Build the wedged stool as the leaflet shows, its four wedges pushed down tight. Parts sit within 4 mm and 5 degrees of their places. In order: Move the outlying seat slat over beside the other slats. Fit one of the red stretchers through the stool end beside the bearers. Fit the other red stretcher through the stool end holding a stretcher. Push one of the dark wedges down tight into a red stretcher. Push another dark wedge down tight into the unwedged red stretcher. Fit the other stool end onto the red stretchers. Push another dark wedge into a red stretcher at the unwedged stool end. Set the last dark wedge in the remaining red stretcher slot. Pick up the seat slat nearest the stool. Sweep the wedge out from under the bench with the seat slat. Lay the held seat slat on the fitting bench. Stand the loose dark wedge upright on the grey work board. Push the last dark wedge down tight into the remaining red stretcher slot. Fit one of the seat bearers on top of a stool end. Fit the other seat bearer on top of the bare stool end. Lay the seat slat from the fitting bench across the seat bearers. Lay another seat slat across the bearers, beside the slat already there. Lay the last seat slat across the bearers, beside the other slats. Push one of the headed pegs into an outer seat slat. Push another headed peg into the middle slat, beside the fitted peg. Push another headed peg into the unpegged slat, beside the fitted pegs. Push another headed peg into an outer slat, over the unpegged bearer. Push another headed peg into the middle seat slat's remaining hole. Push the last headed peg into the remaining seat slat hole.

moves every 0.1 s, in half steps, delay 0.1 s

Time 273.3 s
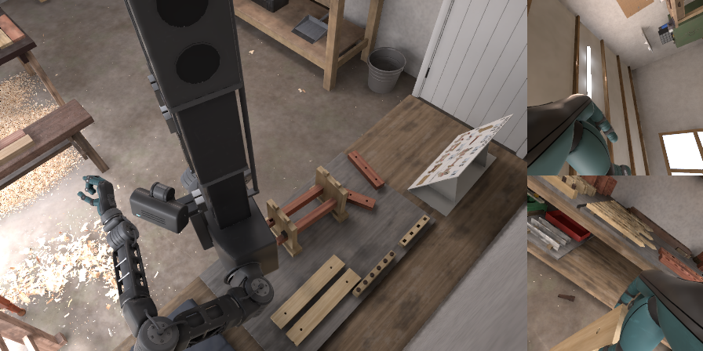C556 R422986457500600500569500428034t515514624i515581625m506545562r490543555e450869500 L339766421406500535469547417022t516479624i515428625m507457574r490460566e416768303

hold
hold
hold
R511502485500494500500
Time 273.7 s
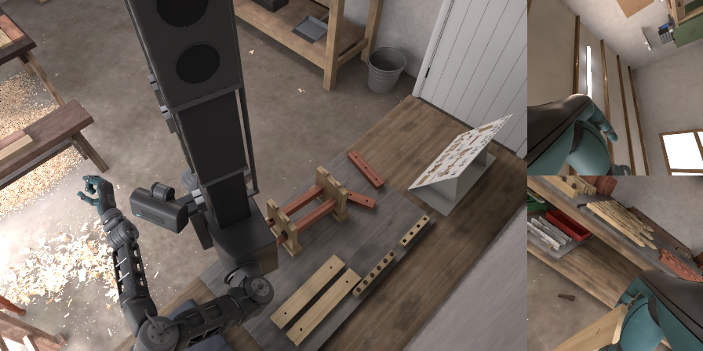C556 R422986457500600500569500428034t515514624i515581625m506545562r490543555e450869500 L339766421406500535469547417022t516479624i515428625m507457574r490460566e416768303

R524504471500490500500
R532506460500488500500
R534506458500486500500
R532506460500484500500
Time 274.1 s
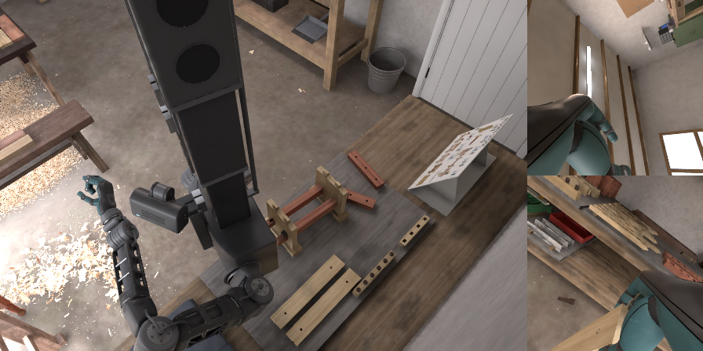C556 R427987451500600500574500433034t515514624i515581625m506545562r490543555e451871498 L339766421406500535469547417022t516479624i515428625m507457574r490460566e416768303

R532506460500484500500
R534506460500486500500e509510475
R536506460500486500500
R536506460500486500500
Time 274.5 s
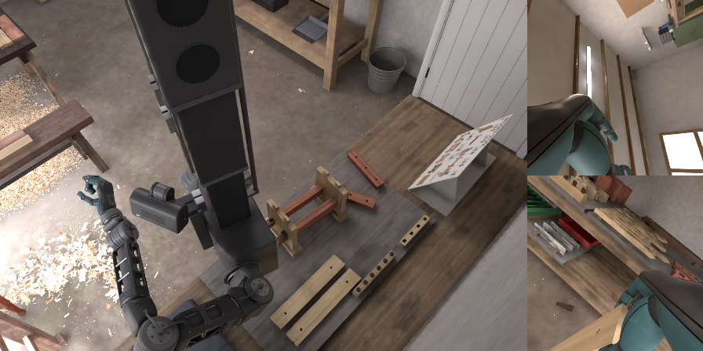C556 R434989442500600500581500441034t515514624i515581625m506545562r490543555e452873493 L339766421406500535469547417022t516479624i515428625m507457574r490460566e416768303

R532506460500486500500
R530506460500486500500t500522496
R532506460500486500500
R532506462500488500500
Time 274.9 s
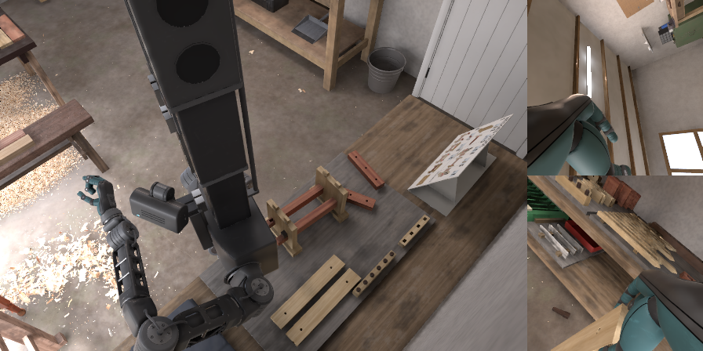C556 R441990434500600500587500450034t514514624i515581625m506545562r490543555e452875489 L339766421406500535469547417022t516479624i515428625m507457574r490460566e416768303

R526504470500490500500
R513502483500494498500
R504500496e492504500
hold
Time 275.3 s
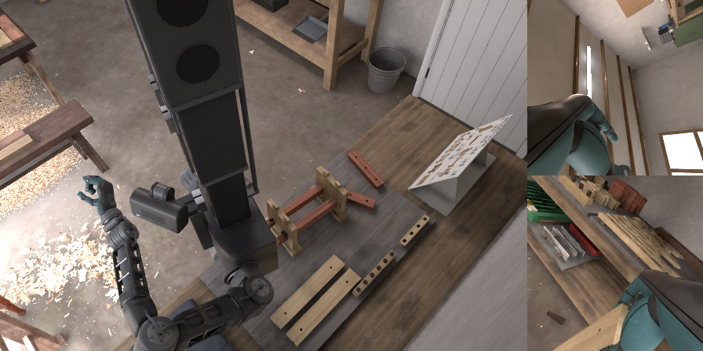C556 R445991428500600500590500455034t514514624i515581625m506545562r490543555e452876486 L339766421406500535469547417022t516479624i515428625m507457574r490460566e416768303

Rt503521496
R502500496
R511504483498500498500e488508497
R520510471498500494500e475514491
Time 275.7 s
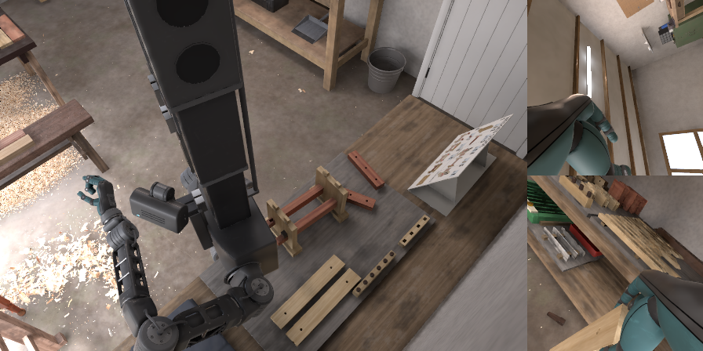C556 R446991428500600500589499455034t515514624i515581625m506545562r490543555e450877486 L339766421406500535469547417022t516479624i515428625m507457574r490460566e416768303

R526514466495500490500e477518481
R528514462495500490500e479518475
R530514460495500490500e475518477
R528514464495500490500e469518480
